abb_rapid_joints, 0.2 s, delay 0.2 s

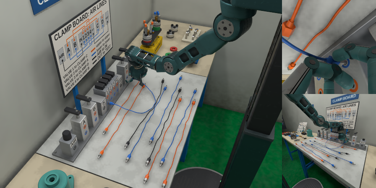R joints 17 35 52 -22 -95 -20, 575 -215 36, 43 -24 -87, 90 20 39, 24, tips 0 29 104, 13 8 134, -14 8 135. Torso joints 792. Base. Camera 29 923 973, 31 -71 -64, -92 -40 0
MoveAbsJ [17.4,34.6,51.9,-22.2,-95.0,-20.0], vmax, fine, tool0;
g_MoveTo 23.6;
Set_thumb [0.0,28.7,103.6];
Set_index [13.3,7.7,134.2];
Set_middle [-14.1,8.2,134.7];
Set_torso [792.4];
Set_base [0.0,0.0,0.0];

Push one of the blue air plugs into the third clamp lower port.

MoveAbsJ [16.7,39.5,42.4,-22.0,-91.2,-17.6], vmax, fine, tool0;
g_MoveTo 8.9;
Set_thumb [0.0,28.6,103.7];
Set_index [2.7,1.9,126.4];
Set_middle [-3.4,2.3,126.7];
